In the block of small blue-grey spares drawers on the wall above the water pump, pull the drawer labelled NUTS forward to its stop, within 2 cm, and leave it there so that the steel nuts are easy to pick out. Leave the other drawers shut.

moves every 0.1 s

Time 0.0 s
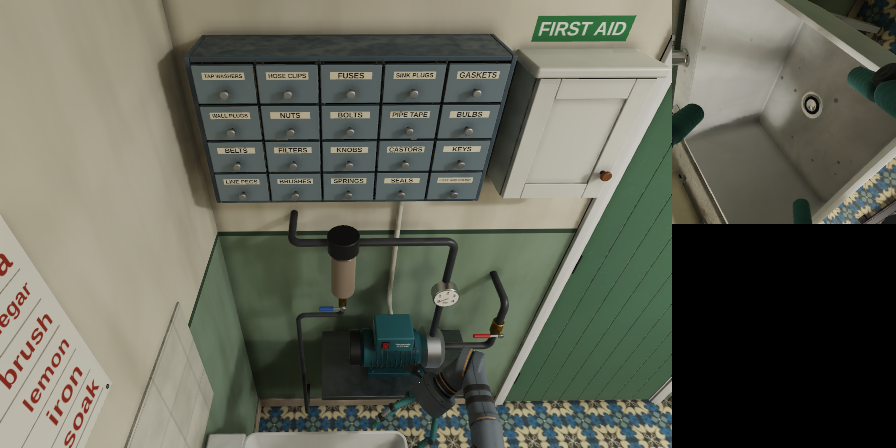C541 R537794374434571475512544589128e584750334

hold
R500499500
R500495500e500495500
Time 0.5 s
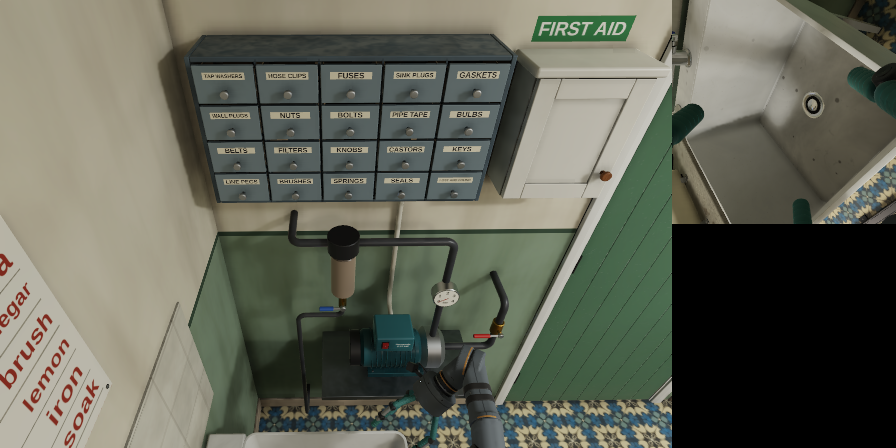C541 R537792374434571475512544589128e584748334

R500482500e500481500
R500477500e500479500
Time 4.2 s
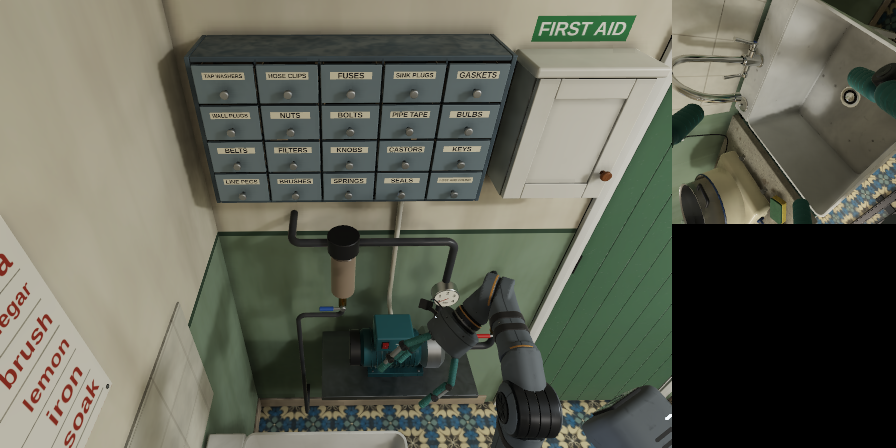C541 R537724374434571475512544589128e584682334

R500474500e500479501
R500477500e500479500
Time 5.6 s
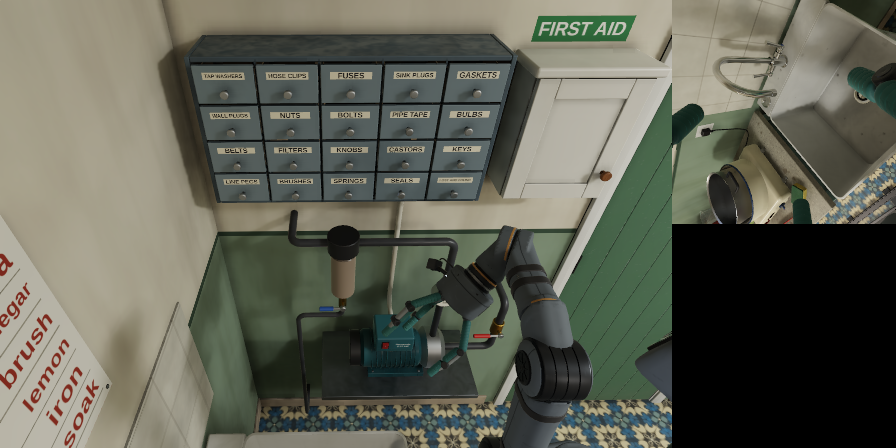C541 R536692374434571475512544589128e584650334

R500480500e500479500
R500479500e500479500
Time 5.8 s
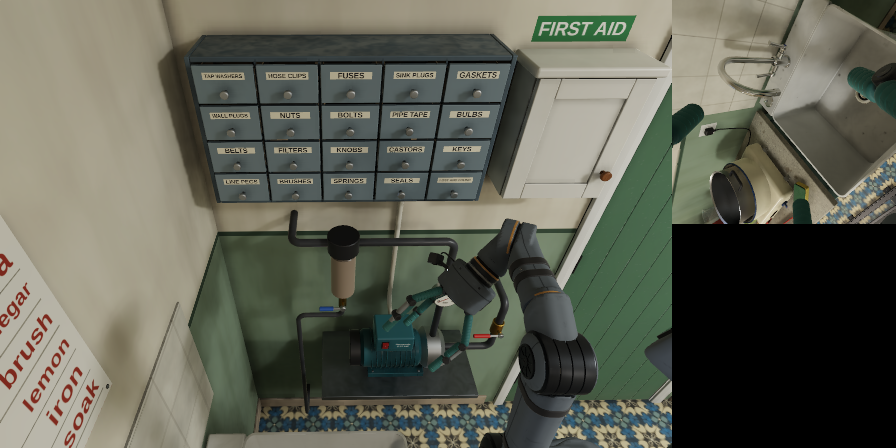C541 R537687374434571475512543589128e584646334

R500478500e500479500
R500479500e500479500
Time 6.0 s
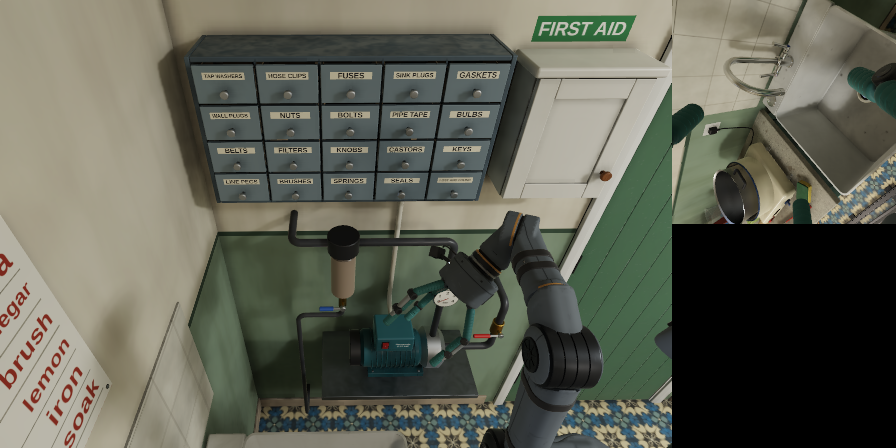C541 R537683374434571475512544589128e584641334

R500479500e500479500
R500480500e500479500
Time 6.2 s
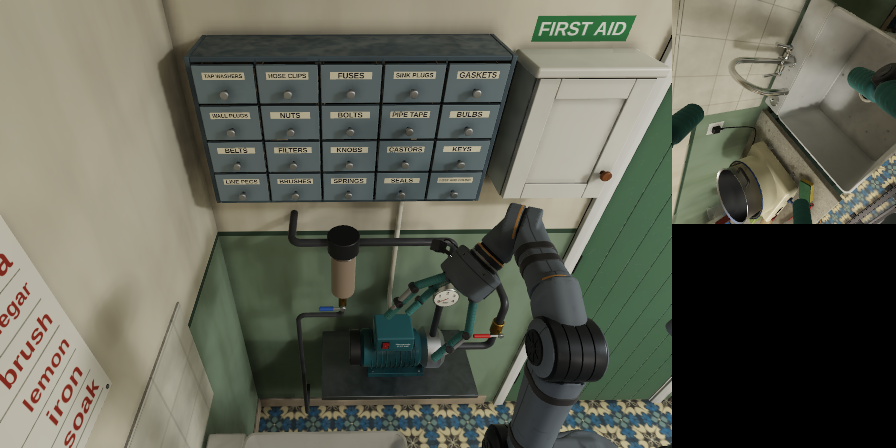C541 R537678374434571475512543589128e584637334

R500483500e500479500
R500487500e500481499
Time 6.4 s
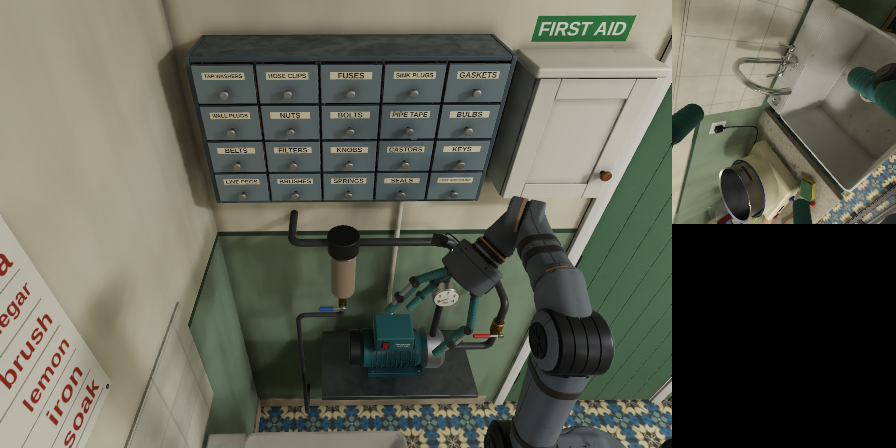C541 R537675374434571475512544589128e584632334

R500493500e500489499
R500497500
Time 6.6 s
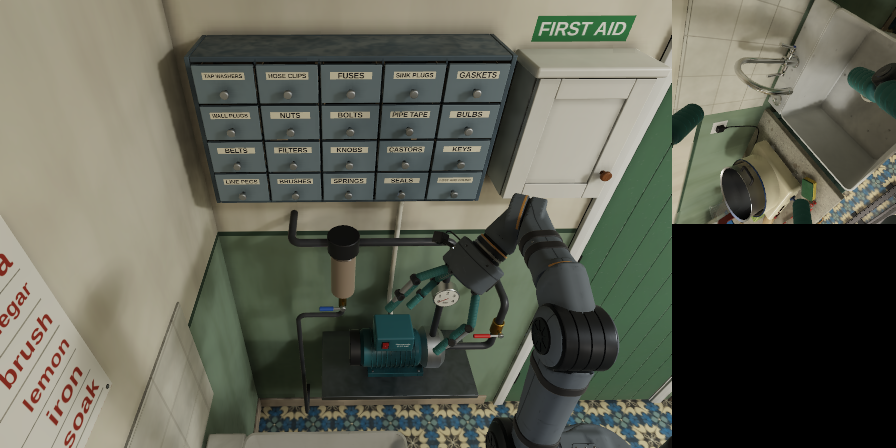C541 R537674374434571475512543589128e584629334

hold
hold
hold
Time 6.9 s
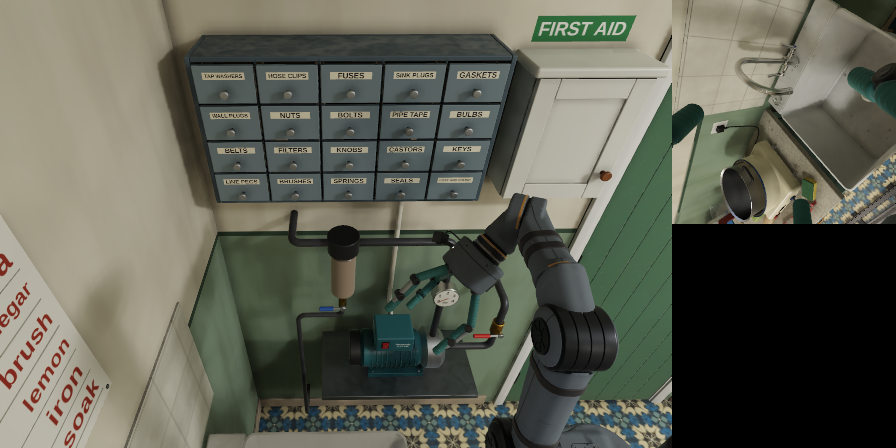C541 R537674374434571475512544589128e584629334

R495496503503501499495
R490492506507502498490
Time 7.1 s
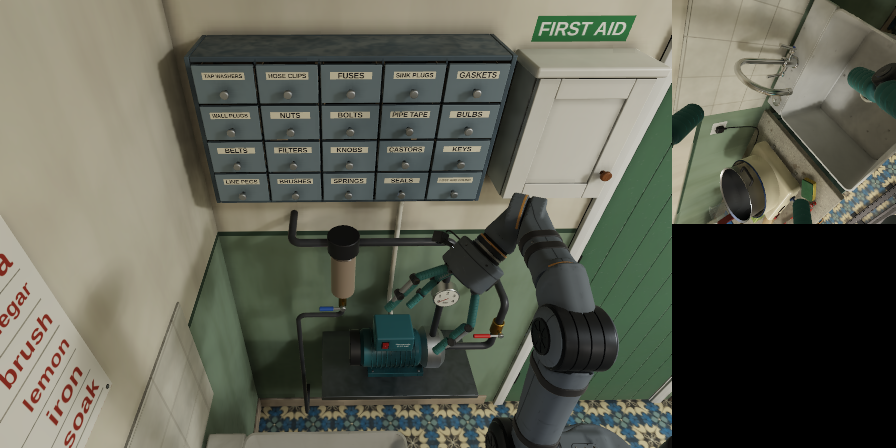C541 R536673374434571475513543589128e583629333

R484488507511502497500
R481484509514503497491
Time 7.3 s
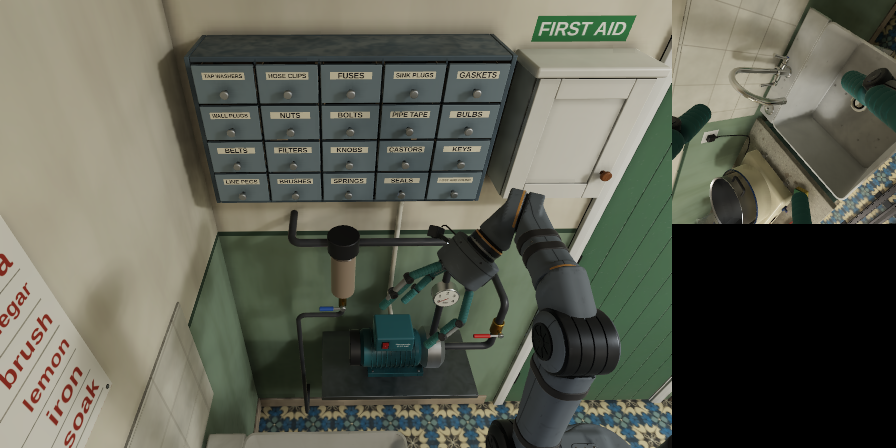C541 R533671376436574482515535592118e583629331

R478482511517504496500
R477480512518504496494
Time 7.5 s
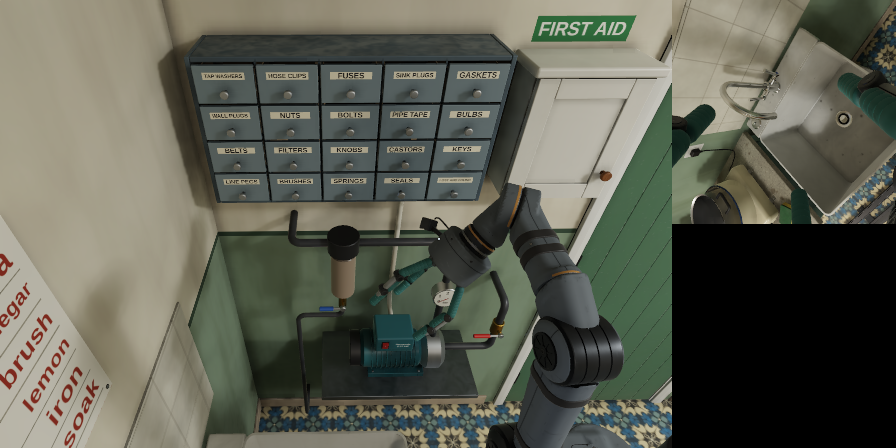C541 R528667378438578493518523596113e582629328

R477479512519504496500
R477480513519505496494
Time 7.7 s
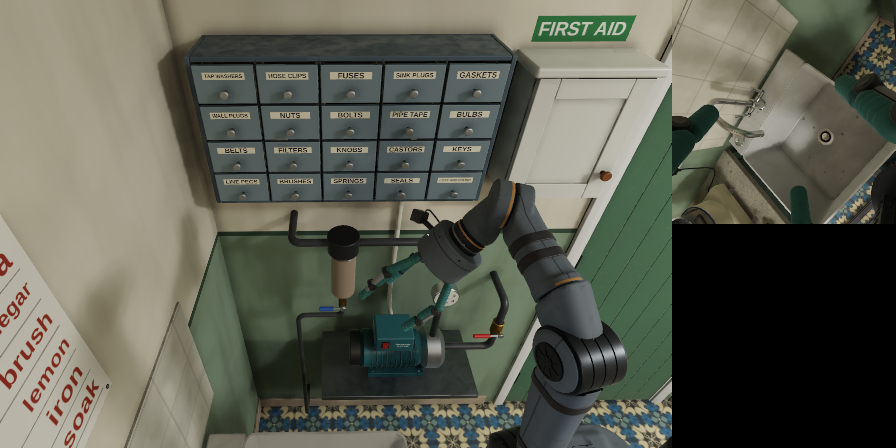C541 R523663381441580505521510597109e582629326

R477480512519505496500
R477480511519504497494
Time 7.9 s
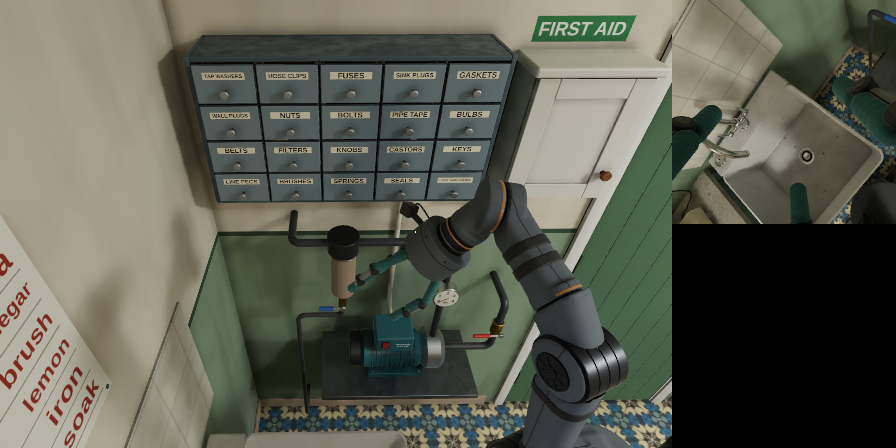C541 R518659384444581518525496597104e581629324

R478480511519504497500
R479480511518504496494
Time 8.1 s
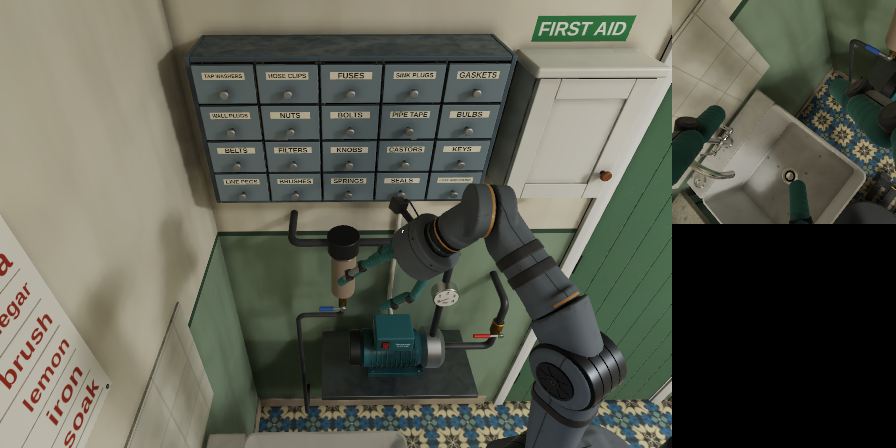C541 R514655386447579530527482595100e579629322

R479480510518504496500
R479481510519504496494
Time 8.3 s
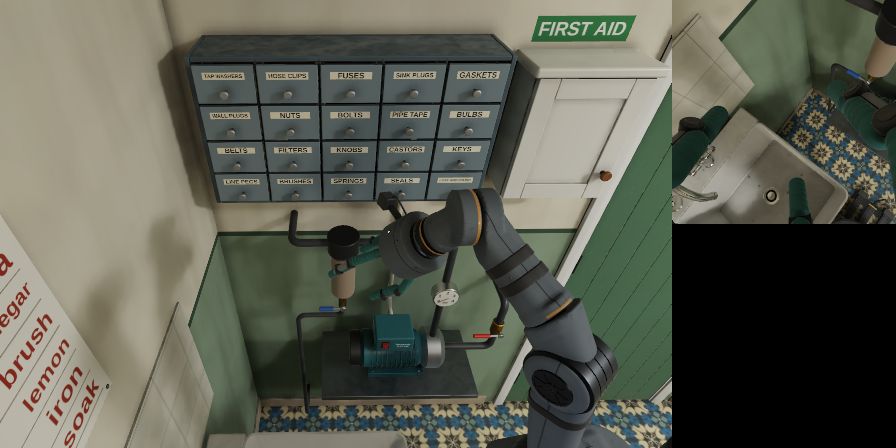C541 R510652387450578539528473592095e576630321

R480482509519504496500e492500493
R480481508519504496494e491500494
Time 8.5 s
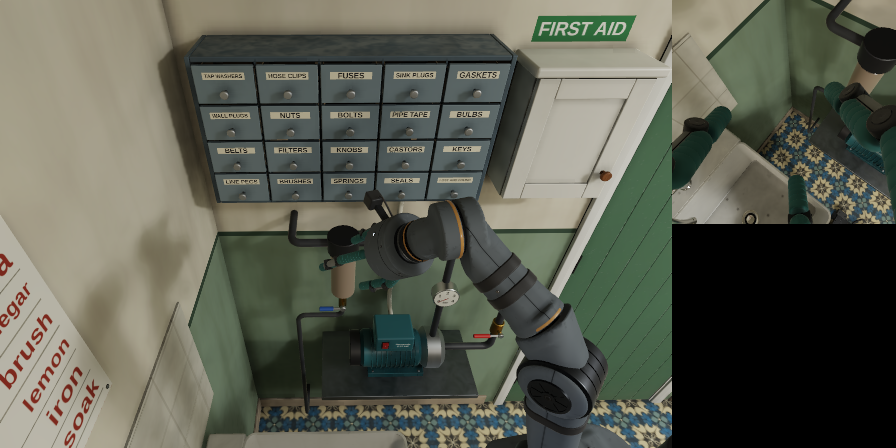C541 R505647390455572553530456585090e574630320

R481481509518504497500e488502495
R481482508518504496494e486503496
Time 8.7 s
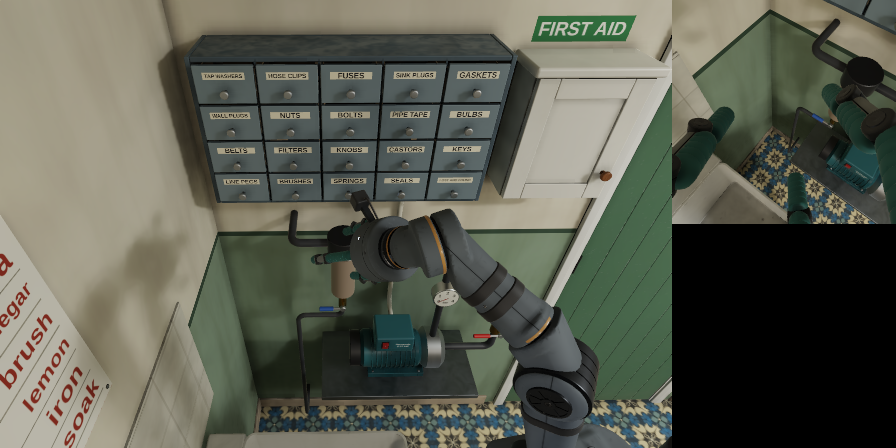C541 R501643392459565564531444577086e571630319

R482483507518504496500e486503496
R482482506518504496494e485504495
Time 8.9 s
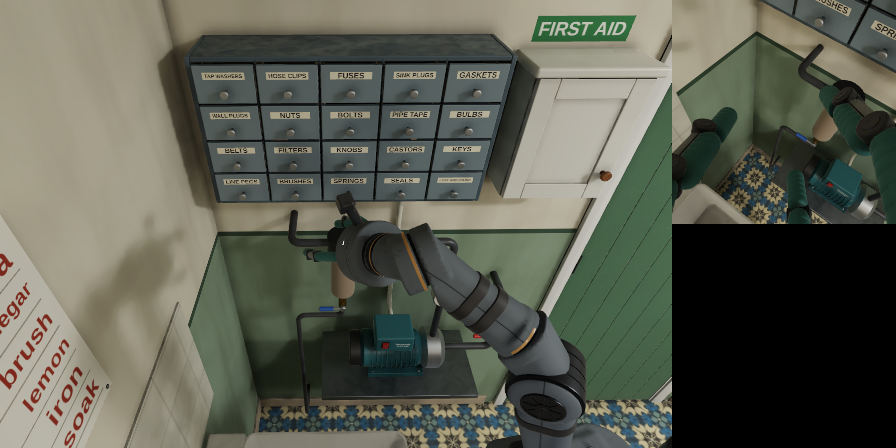C541 R497639393464557573531433568081e568631319

R483483506518503496500e484504496
R483483506519503495494e484505495
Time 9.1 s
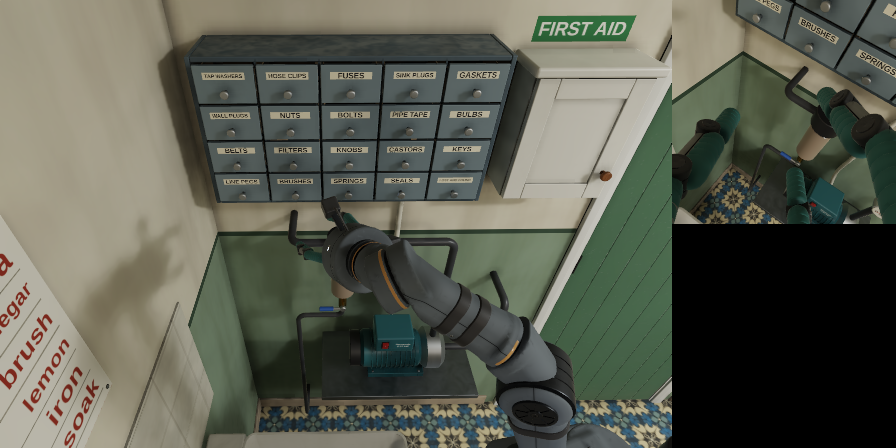C541 R493636394467548581531424558076e564632318

R483484505518504495500e483506495
R483484504518504496494e482506496
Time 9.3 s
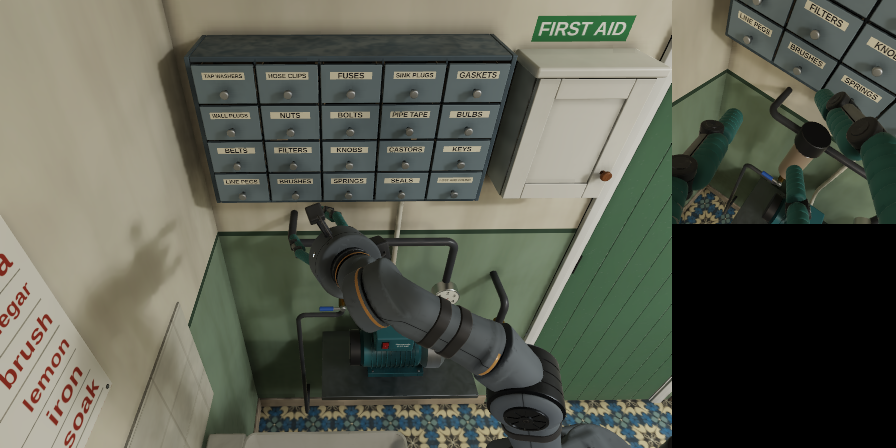C541 R489632395471538588529416546072e560633317

R484484504518504496500e483507496
R485484503518504495494
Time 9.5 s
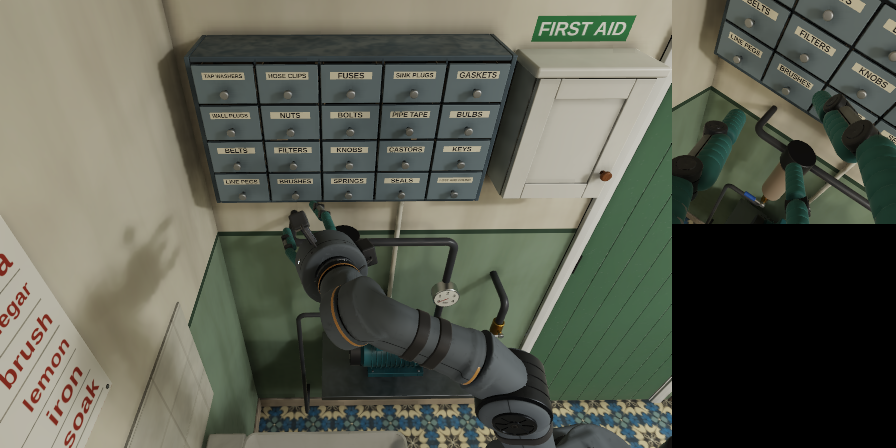C541 R486629396475527593527410534067e556635316

R484484502519504495500
R485485502518504496494e484508500
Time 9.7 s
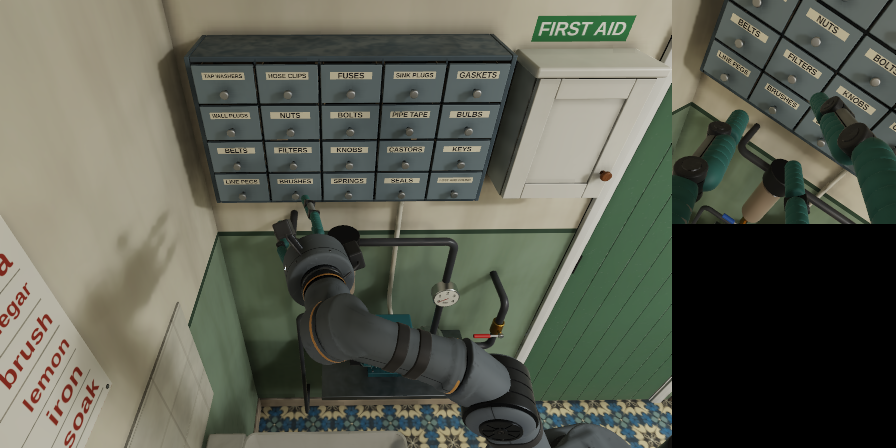C541 R483626397479515597525405520062e552637315

R487487502516503496500e487506504
R489489503514503496494e489506504
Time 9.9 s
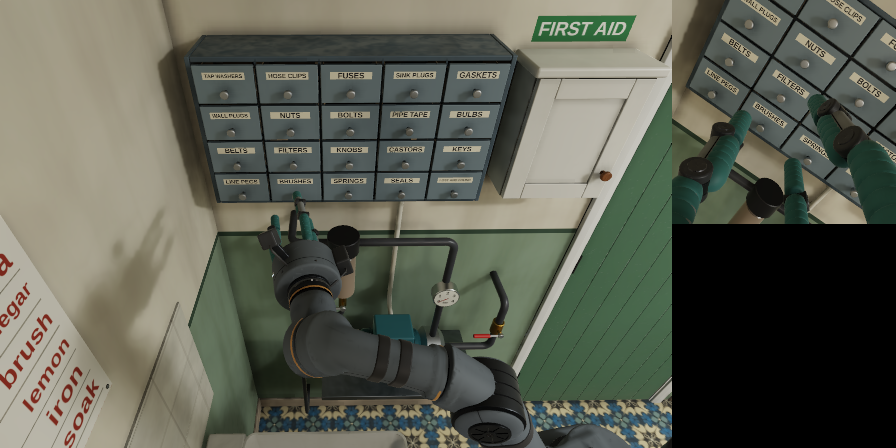C541 R480623397482504598522403508058e549639316

R492491502511502497500e491505502
R495494500508501499500
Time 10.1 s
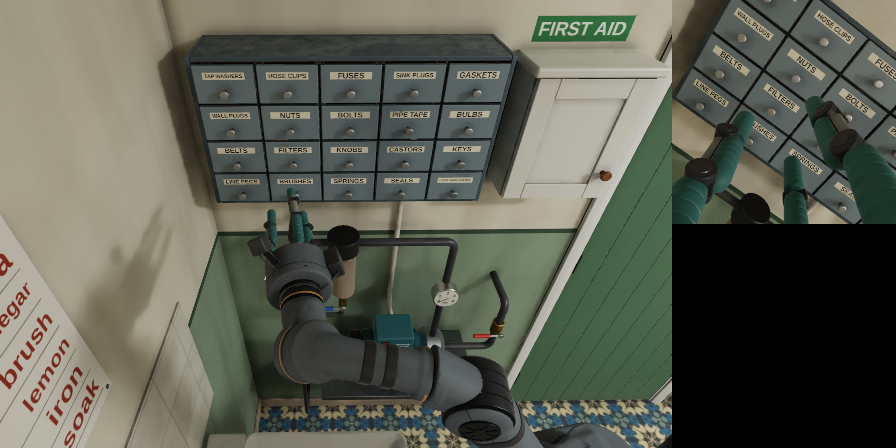C541 R478621398484496599520402499053e546640317

R498497499
R499499499
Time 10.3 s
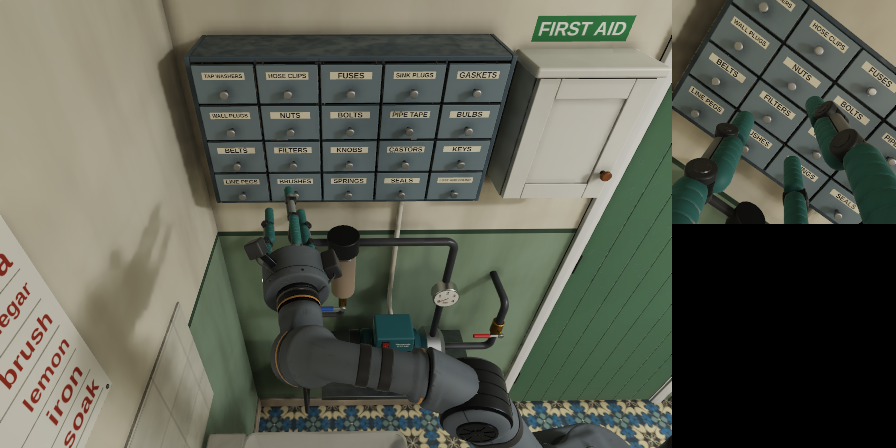C541 R477620397484493598520402496053e546640316

hold
hold
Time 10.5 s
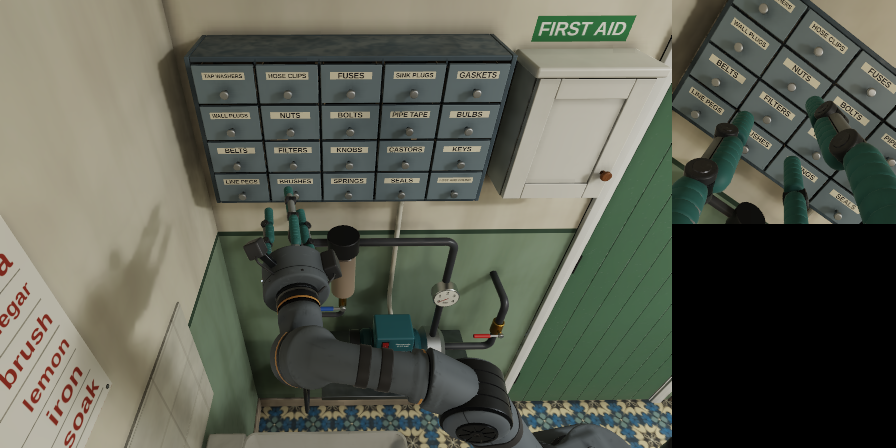C541 R477620397484493598520402496053e546640316

hold
hold
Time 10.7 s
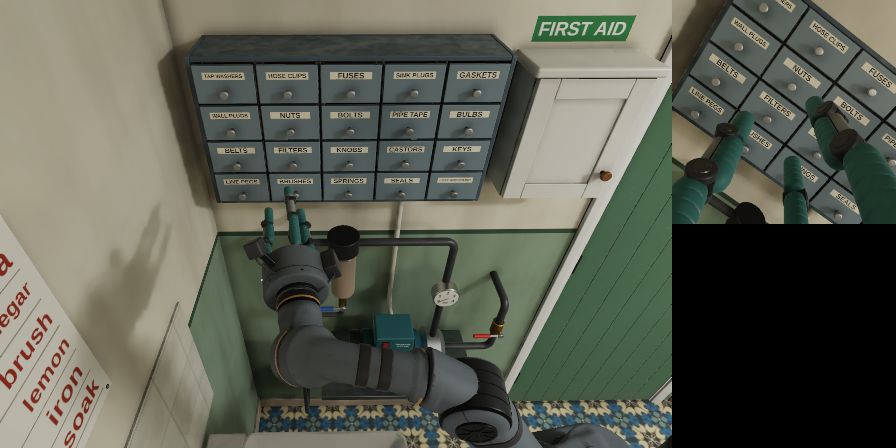C541 R477620397484493598520402496053e546640316

B504499500
B514498500
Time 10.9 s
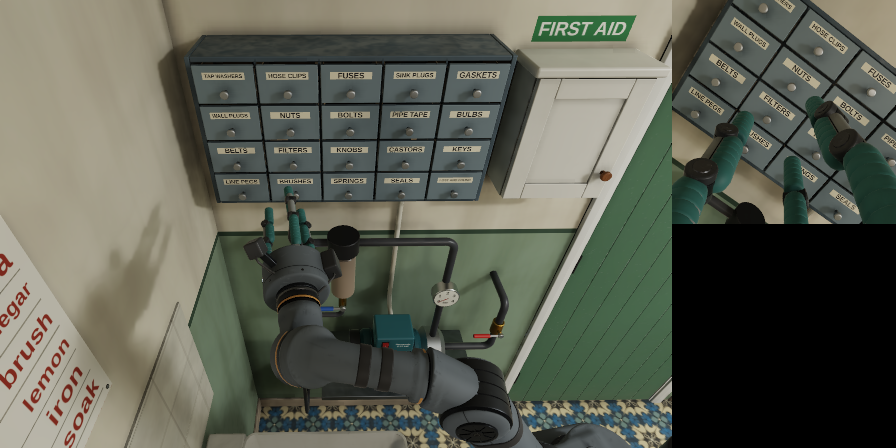C541 R477620397484493598520402496053e546640317

B529496500
B543493500
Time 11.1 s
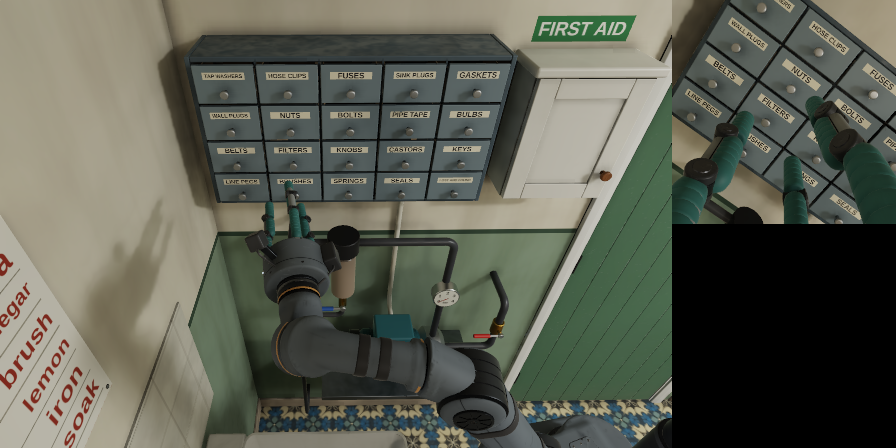C541 R477620403483492598520402496053e546640322

B553491500
B558490500
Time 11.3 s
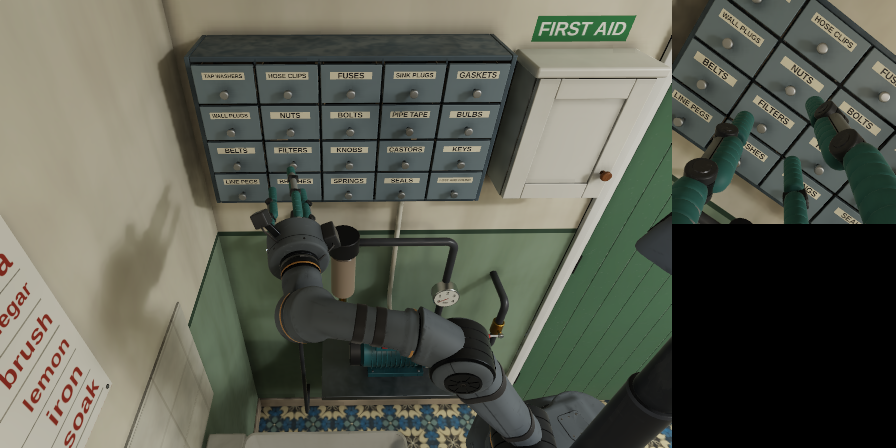C541 R477620418484493598520402496053e546640334

B557491500
B552492500
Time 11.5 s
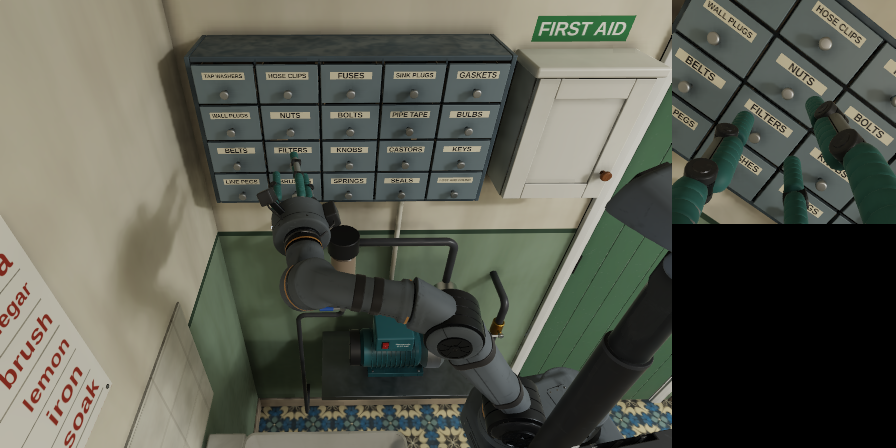C541 R477620431484493598520402496053e545640347

R499500496501500499500 B544493500
B532495500
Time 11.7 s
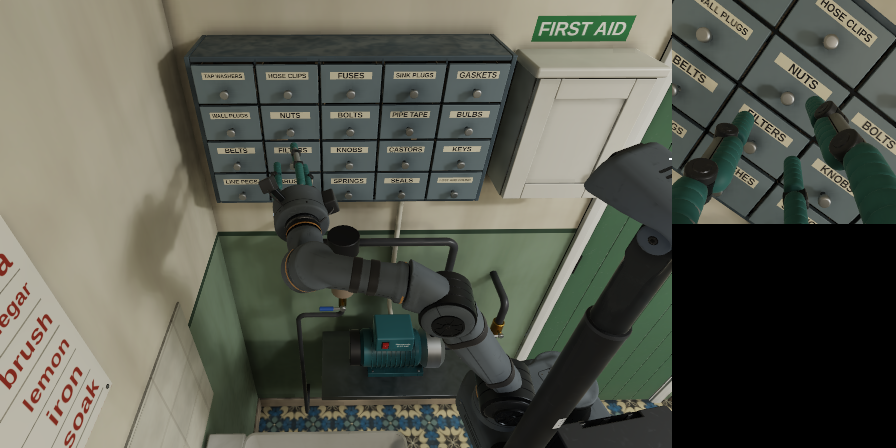C541 R476620440484493598519402496053e545640357

B516497500
hold
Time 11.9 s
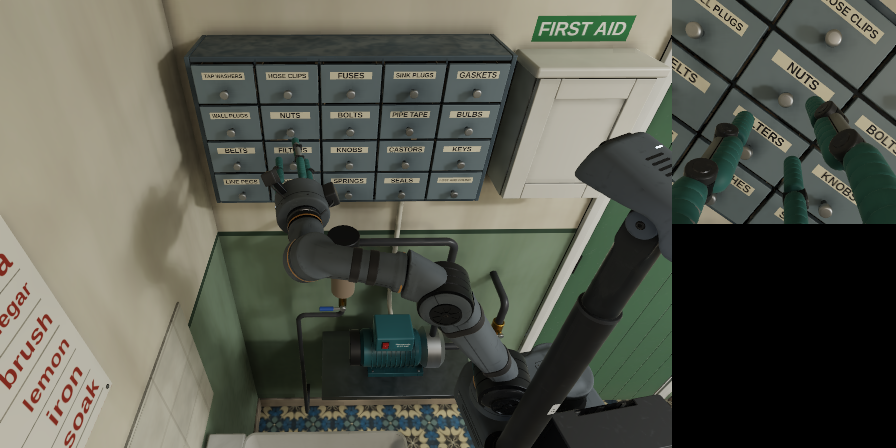C541 R477620444484493598519402496053e546640361

R500498492
hold
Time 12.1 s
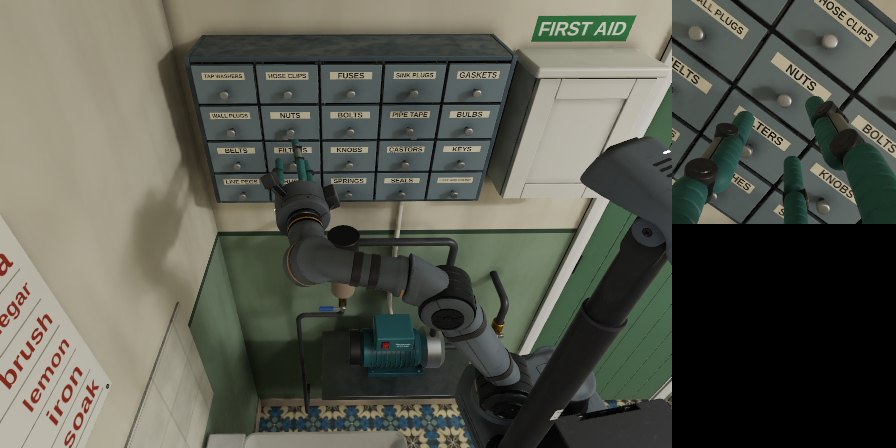C541 R477620441484492598519402495053e546640361

hold
hold
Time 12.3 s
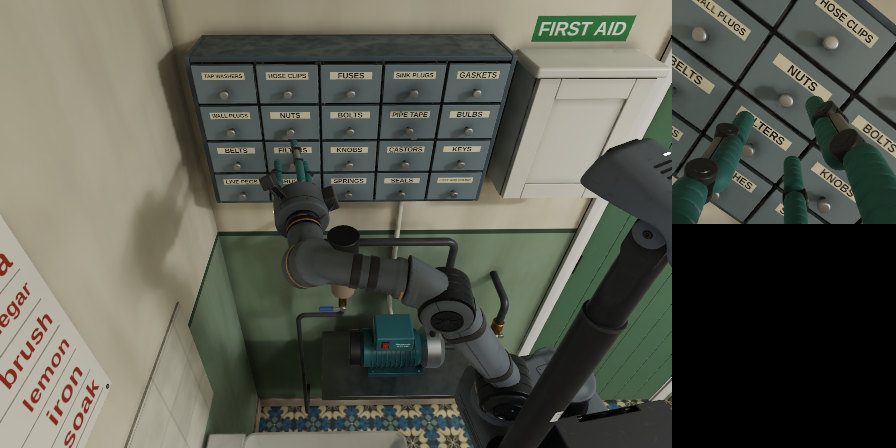C541 R476620441484492598519402496053e546640360

hold
hold
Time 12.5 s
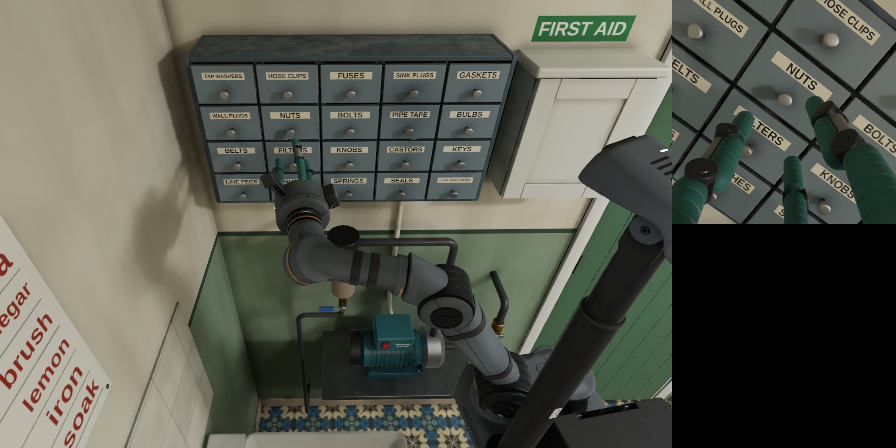C541 R477620442484492598519402496053e546640361

hold
hold
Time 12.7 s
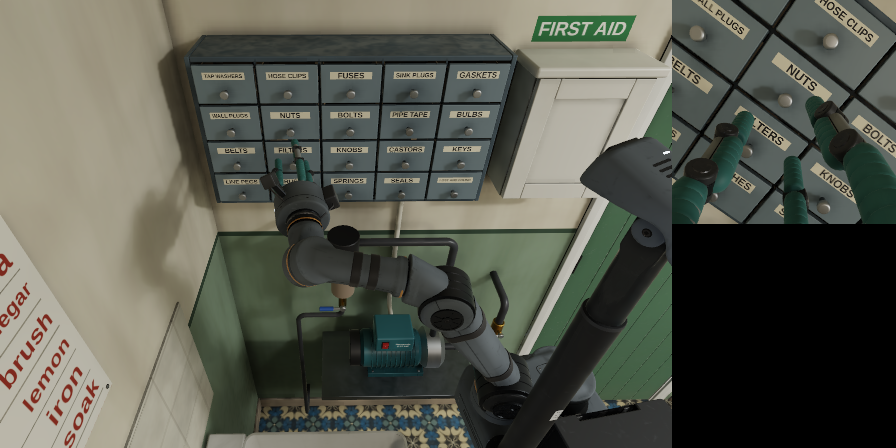C541 R477620441484492598519402495053e546640361

R500500502500500500497
R499500507
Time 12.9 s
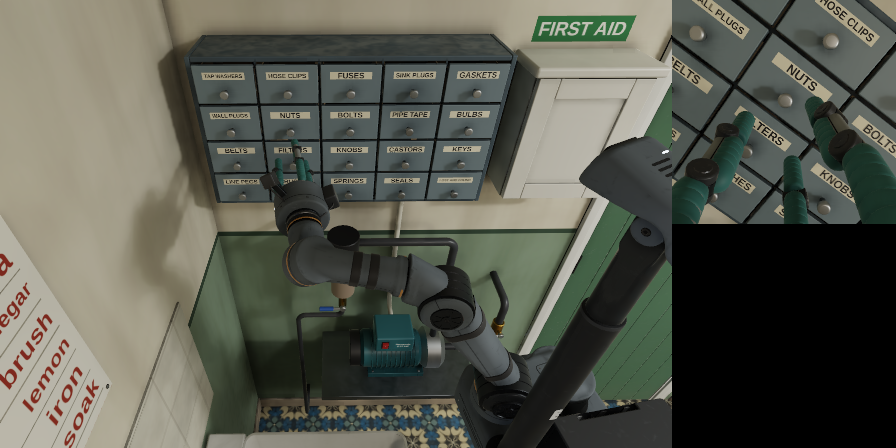C541 R477620442484492598519402495050e546640361

R498499513500500500494
R497499521
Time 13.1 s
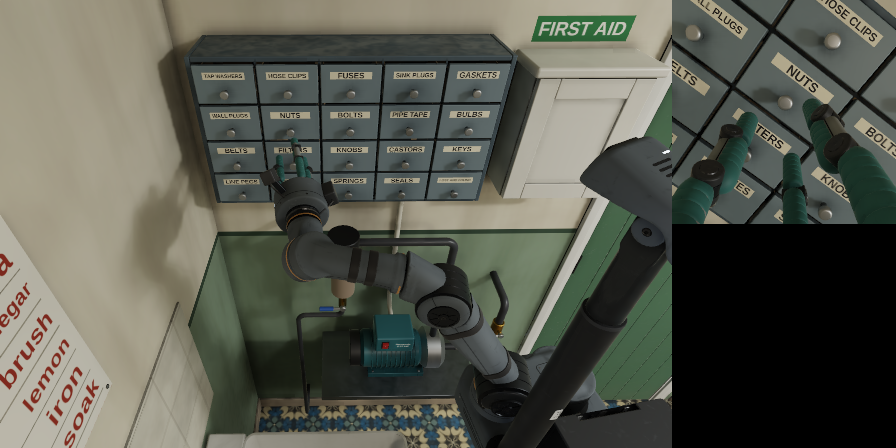C541 R476620445484492598519402495046e545641362

R497498528500500500495
R496498533
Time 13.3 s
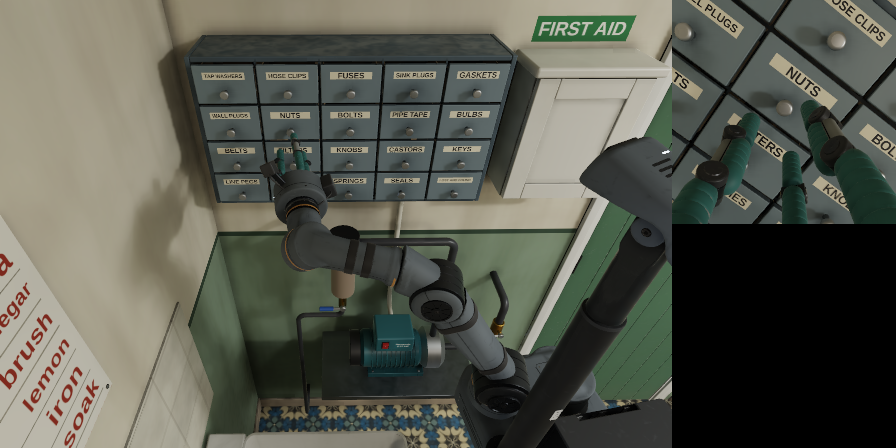C541 R475619451484492598519402496041e543641366

R495497534500500500495
R495497530
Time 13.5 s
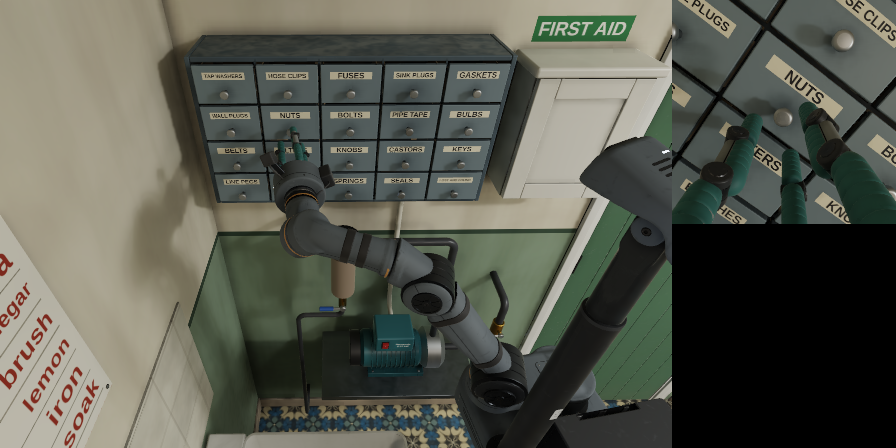C541 R475619459485493599519402496037e541643371

R496498524500499500497
R497498518
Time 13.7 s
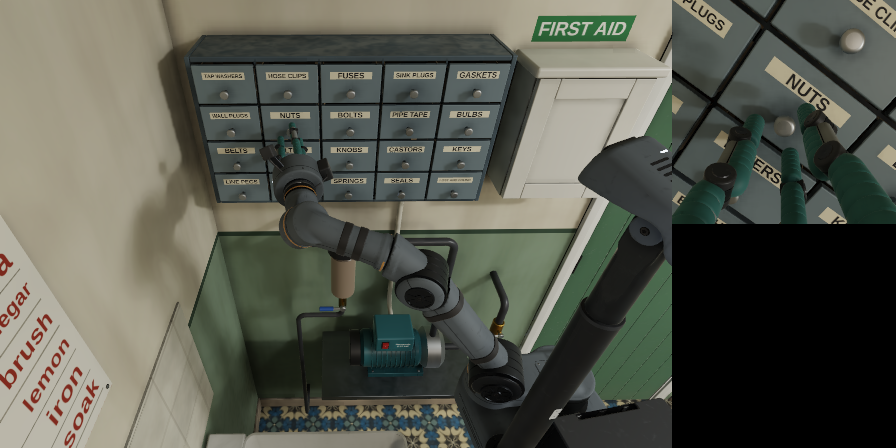C541 R474619464484493598519402496035e539644375

R498498512
R499499508
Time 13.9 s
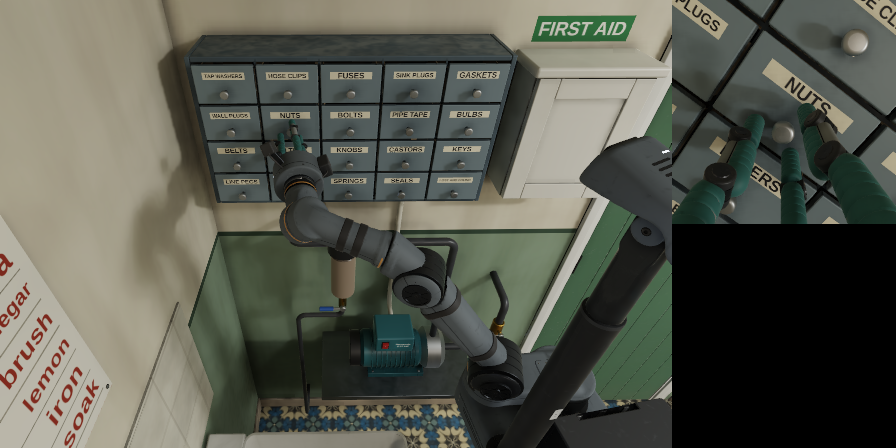C541 R473618466484493598519402496035e538645377

R499500505
R499500502
